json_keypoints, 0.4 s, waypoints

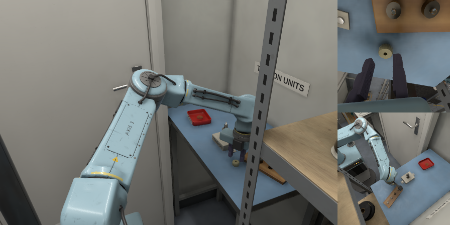R 569 308 41, -1 0 -100, 48 -88 -1, 32. Camera 126 -249 609, 28 83 -49, 94 -35 -5
{"arm": {"points": [569.4, 307.9, 161.2, 556.1, 331.2, 41.4, 581.1, 285.7, 41.0]}}

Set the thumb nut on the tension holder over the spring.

{"arm": {"points": [568.3, 310.5, 133.5, 555.2, 333.8, 13.7, 580.2, 288.2, 13.3]}}
